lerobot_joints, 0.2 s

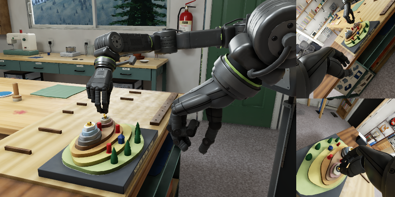R joints 83 23 -81 65 99 -60 -30, 629 -35 127, 0 0 -100, 39 92 0, 13, tips 12 27 104, 20 52 105, 5 51 105, -8 35 51, -18 33 47. L joints 94 76 -89 101 105 -60 -22, 510 330 183, 0 0 -100, -72 70 0, 15, tips 13 -25 105, 20 -54 105, 6 -53 106, -8 -34 56, -18 -33 50. Torso joints 668. Base. Camera 663 649 366, -22 -93 -30, -97 23 1
{"right_j1.pos": 82.7, "right_j2.pos": 22.5, "right_j3.pos": -80.8, "right_j4.pos": 64.8, "right_j5.pos": 98.7, "right_j6.pos": -59.8, "right_j7.pos": -30.2, "right_grip.pos": 16, "right_thumb_x.pos": 11.9, "right_thumb_y.pos": 26.6, "right_thumb_z.pos": 104.4, "right_index_x.pos": 19.6, "right_index_y.pos": 52.2, "right_index_z.pos": 105.3, "right_middle_x.pos": 5.0, "right_middle_y.pos": 51.3, "right_middle_z.pos": 105.1, "right_ring_x.pos": -8.1, "right_ring_y.pos": 34.6, "right_ring_z.pos": 50.9, "right_little_x.pos": -18.3, "right_little_y.pos": 33.1, "right_little_z.pos": 46.7, "left_j1.pos": 94.5, "left_j2.pos": 76.2, "left_j3.pos": -89.2, "left_j4.pos": 101.1, "left_j5.pos": 105.1, "left_j6.pos": -60.0, "left_j7.pos": -22.1, "left_grip.pos": 19, "left_thumb_x.pos": 13.0, "left_thumb_y.pos": -25.4, "left_thumb_z.pos": 104.6, "left_index_x.pos": 20.0, "left_index_y.pos": -53.6, "left_index_z.pos": 105.5, "left_middle_x.pos": 5.6, "left_middle_y.pos": -53.0, "left_middle_z.pos": 105.6, "left_ring_x.pos": -8.0, "left_ring_y.pos": -33.6, "left_ring_z.pos": 55.6, "left_little_x.pos": -18.3, "left_little_y.pos": -32.7, "left_little_z.pos": 49.9, "t1.pos": 667.8, "forward.pos": 0.0, "left.pos": 0.0, "turn_left.pos": 0.0}

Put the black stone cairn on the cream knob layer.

{"right_j1.pos": 81.6, "right_j2.pos": 23.5, "right_j3.pos": -80.6, "right_j4.pos": 65.9, "right_j5.pos": 98.4, "right_j6.pos": -58.4, "right_j7.pos": -30.6, "right_grip.pos": 0, "right_thumb_x.pos": 11.8, "right_thumb_y.pos": 32.7, "right_thumb_z.pos": 102.6, "right_index_x.pos": 19.6, "right_index_y.pos": 49.8, "right_index_z.pos": 104.5, "right_middle_x.pos": 4.9, "right_middle_y.pos": 48.7, "right_middle_z.pos": 104.1, "right_ring_x.pos": -8.1, "right_ring_y.pos": 34.7, "right_ring_z.pos": 50.7, "right_little_x.pos": -18.1, "right_little_y.pos": 33.1, "right_little_z.pos": 46.7, "left_j1.pos": 94.5, "left_j2.pos": 76.2, "left_j3.pos": -89.2, "left_j4.pos": 101.2, "left_j5.pos": 105.0, "left_j6.pos": -60.0, "left_j7.pos": -22.1, "left_grip.pos": 19, "left_thumb_x.pos": 13.0, "left_thumb_y.pos": -25.3, "left_thumb_z.pos": 104.8, "left_index_x.pos": 19.5, "left_index_y.pos": -53.0, "left_index_z.pos": 105.4, "left_middle_x.pos": 5.5, "left_middle_y.pos": -53.3, "left_middle_z.pos": 105.7, "left_ring_x.pos": -8.0, "left_ring_y.pos": -33.5, "left_ring_z.pos": 55.5, "left_little_x.pos": -18.1, "left_little_y.pos": -33.2, "left_little_z.pos": 49.5, "t1.pos": 667.8, "forward.pos": 0.0, "left.pos": 0.0, "turn_left.pos": 0.0}
